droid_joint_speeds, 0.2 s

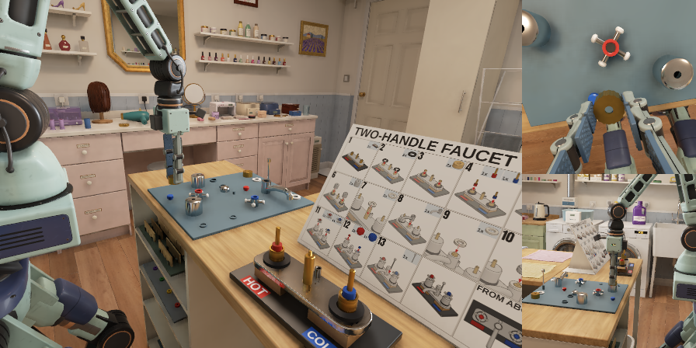R joints 8 10 26 133 -6 38 18, 350 101 95, 1 1 -100, 9 -100 -1, 34. Torso joints 324. Base. Camera 90 -685 362, 55 77 -31, 82 -57 3

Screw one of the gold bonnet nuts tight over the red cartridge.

[0.51, -0.21, -0.23, 0.05, 0.21, 0.13, -0.89, 0.82, 0.000, 0.000, 0.000, 0.00]
